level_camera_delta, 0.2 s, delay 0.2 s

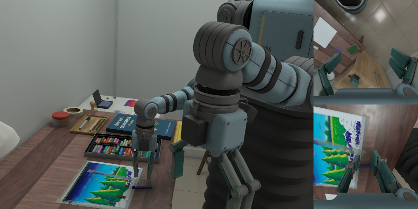R -8 612 1064, 1 100 -1, 100 -1 1, 32. L 93 302 463, 0 100 0, 60 0 -80, 120. Camera 653, 2 32 95, 100 -7 0

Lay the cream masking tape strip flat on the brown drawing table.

R496501502501530501500 L500500500
